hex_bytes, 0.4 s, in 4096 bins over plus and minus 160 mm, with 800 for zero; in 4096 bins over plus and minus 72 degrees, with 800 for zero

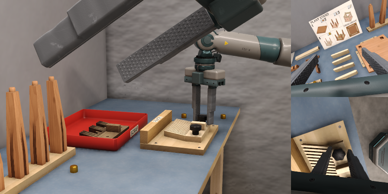R 187 341 1281, 0 100 0, 70 0 -72, 44. L -49 46 402, -80 55 25, 44 24 86, 128. Base. Camera 397, 0 20 98, 100 0 0

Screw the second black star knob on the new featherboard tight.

8007FE7FF7F8800294A75800800800800800800000800800800
